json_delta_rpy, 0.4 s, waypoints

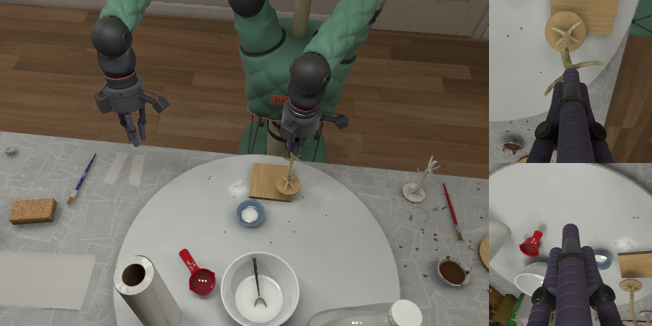R 623 -379 247, 24 6 -97, -94 -24 -25, 19. L 577 -2 206, -2 -1 -100, -86 -50 3, 6. Camera 1191 -59 966, -59 -6 -81, -12 99 1

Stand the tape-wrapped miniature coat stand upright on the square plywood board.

{"right": {"position": {"x": 0.0, "y": 0.1, "z": 0.1}}, "left": {"position": {"x": -30.5, "y": -43.4, "z": -20.0}, "rotation": {"roll": -0.6, "pitch": 0.6, "yaw": 0.0}, "grip": 0.04}}
